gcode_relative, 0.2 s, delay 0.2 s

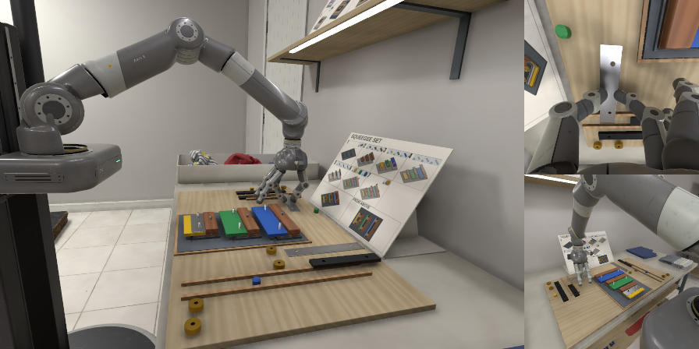R 703 145 40, 0 6 -100, -100 -2 0, 10, tips 0 -19 176, 30 108 170, 0 14 178, -30 108 170. Base. Camera 449 -776 341, 16 96 -23, 99 -16 4

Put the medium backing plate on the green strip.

G91 G1 X-0.1 Y0.0 Z9.1 A0.0 B0.0 C0.0 S0.0
M100 (index) 0.0 -1.0 0.3
M100 (ring) 0.0 4.4 -1.4
